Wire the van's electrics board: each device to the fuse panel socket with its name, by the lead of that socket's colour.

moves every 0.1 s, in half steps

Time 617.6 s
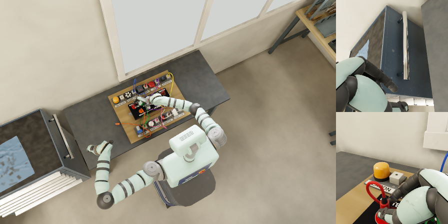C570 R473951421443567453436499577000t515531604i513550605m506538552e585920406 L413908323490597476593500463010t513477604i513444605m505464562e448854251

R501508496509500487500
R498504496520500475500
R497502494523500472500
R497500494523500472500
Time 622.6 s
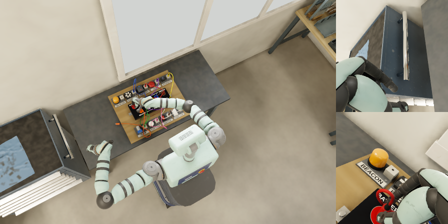C570 R471949421478596481437501577005t512526605i513551607m505536562e571907406 L413909323491597476593500463010t513477604i513444605m505464562e448853251

Rt501511497i502487496m500500499
Rt502520494i504480492m500500497
Rt503525490i505474488
Rm500500497
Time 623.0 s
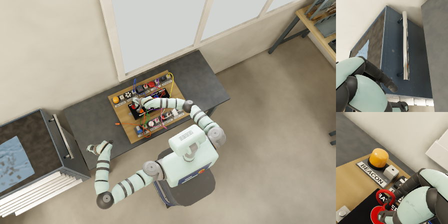C570 R471949421478596481437501577002t512529604i513550606m506536560e571907406 L413908323491597476593500463010t513477604i513444605m505464562e448853251

Ri505474488m500500497
hold
Rm500500497
R504498498
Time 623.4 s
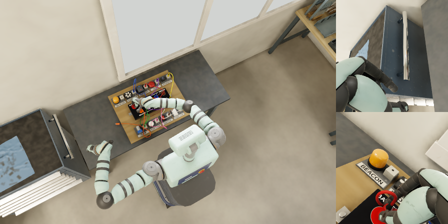C570 R471949421477596481437501577001t511529604i514549606m506537556e571907406 L413909323491597476593500463010t513477604i513444605m505464562e448853251

Rt504523491m500500497
hold
Ri505474488m500500498
Rt505523490m500501498
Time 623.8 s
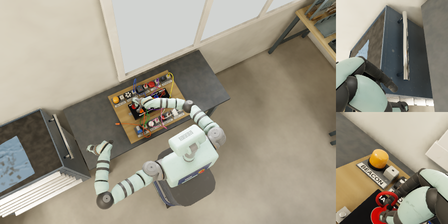C570 R471949421477596481437500577001t510529604i513549606m506537554e571907406 L413909323491597476593500463010t513477604i513444605m505464562e448853251

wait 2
Rt505521491i504477489m500500501
Rt504511496i502488495m500499504
Rt503499499i500501498m500499508
Rt503494500i499506499m500500508
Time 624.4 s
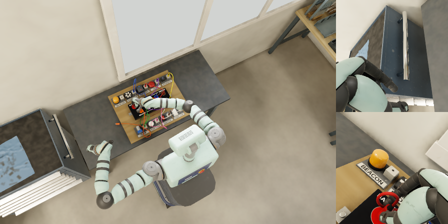C570 R471949421477596481437501577002t510528604i514550606m506536557e571907406 L413909323491597476593500463010t513477604i513444605m505464562e448853251

Rt504494500i499507499m500500505
Rt502495501i499505500
Rt500498500m500500501
Ri500500501
Rt500501500i500499500
